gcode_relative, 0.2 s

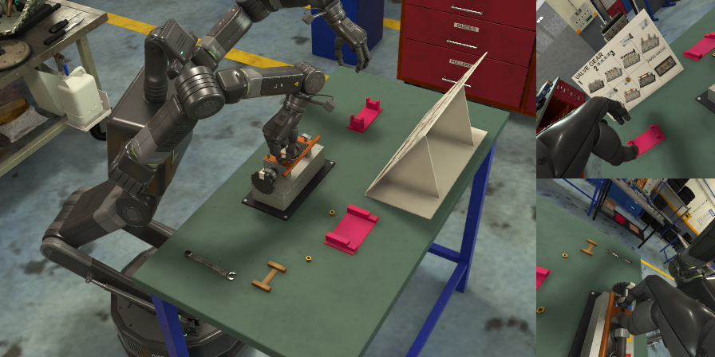R 447 -82 993, 0 -1 -100, -59 -81 1, 1, tips 16 36 124, 16 58 126, 7 45 63, -10 43 56, -22 42 51. L 568 284 1062, 0 0 -100, -93 37 0, 46, tips 14 -16 125, 24 -76 125, 6 -77 125, -10 -40 66, -21 -39 59. Camera 797 -1372 2119, -22 71 -67, 97 23 -7

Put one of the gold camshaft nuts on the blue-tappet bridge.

T1 G91 G1 X-0.3 Y-0.4 Z0.4 A-0.2 B0.1 C11.3 S0.0
T1 M100 (thumb) -1.2 -10.8 3.9
T1 M100 (index) -1.7 12.3 4.5
T2 G91 G1 X0.0 Y0.0 Z0.0 A0.0 B0.0 C0.0 S46.1
